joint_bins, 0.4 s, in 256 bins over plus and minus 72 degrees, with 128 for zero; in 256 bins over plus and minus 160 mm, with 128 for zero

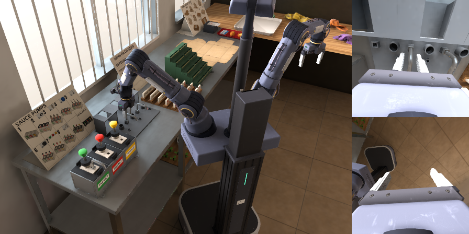R joints 42 -6 -20 87 -11 80 -62, 182 -567 377, 0 0 -100, 0 -100 0, 110. L joints 47 35 12 97 -39 38 35, 403 482 82, 4 4 -100, 71 -71 0, 32. Torso joints 580. Base. Camera -1102 655 1232, 75 -24 -62, -30 -95 0

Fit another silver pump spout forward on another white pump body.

128 128 128 128 128 128 128 255 128 129 128 128 128 128 128 0 128 128 128 128
